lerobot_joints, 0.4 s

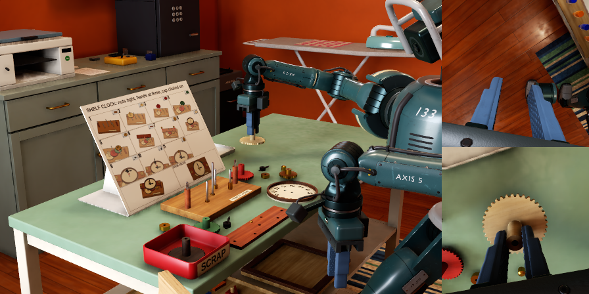R joints 112 100 -97 99 -92 105 -127, 311 -560 102, 0 -1 -100, -80 -60 0, 17. L joints 107 63 -103 107 98 -90 35, 435 303 84, -1 0 -100, -15 -99 0, 31. Torso joints 254. Base. Camera 859 1117 604, -24 -92 -30, -97 26 0
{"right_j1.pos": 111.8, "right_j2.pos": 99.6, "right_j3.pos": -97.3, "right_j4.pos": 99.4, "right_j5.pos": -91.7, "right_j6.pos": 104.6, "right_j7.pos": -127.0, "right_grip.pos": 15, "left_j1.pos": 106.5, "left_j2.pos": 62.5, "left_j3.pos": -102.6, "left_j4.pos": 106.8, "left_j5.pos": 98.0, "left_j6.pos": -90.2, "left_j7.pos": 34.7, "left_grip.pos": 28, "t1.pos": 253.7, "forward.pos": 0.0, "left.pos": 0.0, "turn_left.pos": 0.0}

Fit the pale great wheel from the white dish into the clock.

{"right_j1.pos": 110.6, "right_j2.pos": 95.5, "right_j3.pos": -97.8, "right_j4.pos": 97.0, "right_j5.pos": -90.8, "right_j6.pos": 102.9, "right_j7.pos": -128.7, "right_grip.pos": 0, "left_j1.pos": 106.5, "left_j2.pos": 62.5, "left_j3.pos": -102.6, "left_j4.pos": 106.8, "left_j5.pos": 98.0, "left_j6.pos": -90.2, "left_j7.pos": 34.7, "left_grip.pos": 28, "t1.pos": 253.7, "forward.pos": 5.8, "left.pos": 9.3, "turn_left.pos": -2.8}
